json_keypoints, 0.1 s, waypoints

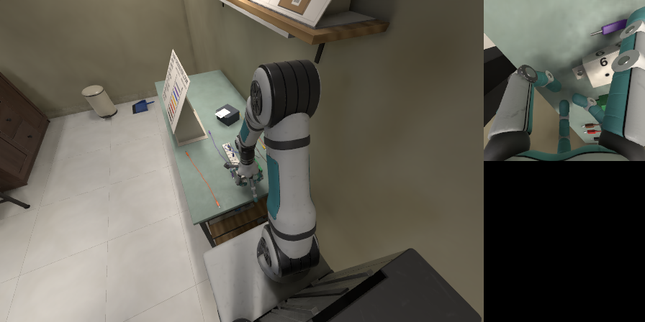R 414 -77 29, -17 -2 -98, 12 -99 0, 26, tips 0 -21 133, 112 -37 130, 12 17 132, -13 17 133, -110 -35 132. Base. Head -25 51. Camera 11 154 780, 57 -27 -78, -42 -91 0
{"arm": {"points": [434.8, -74.7, 147.2, 411.5, -54.0, 29.1, 416.9, -99.8, 29.0], "thumb": [0.0, -21.2, 132.5], "index": [112.4, -36.7, 129.6], "middle": [12.5, 16.9, 132.5], "ring": [-12.5, 16.8, 132.5], "little": [-109.6, -35.5, 132.2]}, "base": [0.0, 0.0, 0.000], "head": [-0.438, 0.893]}

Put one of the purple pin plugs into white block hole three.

{"arm": {"points": [434.9, -73.5, 139.3, 411.5, -52.9, 21.1, 416.9, -99.1, 21.1], "thumb": [0.0, -21.4, 132.6], "index": [112.9, -36.9, 129.0], "middle": [12.7, 17.1, 132.7], "ring": [-12.8, 16.9, 132.8], "little": [-112.6, -36.6, 129.2]}, "base": [0.2, -0.6, 0.001], "head": [-0.434, 0.894]}
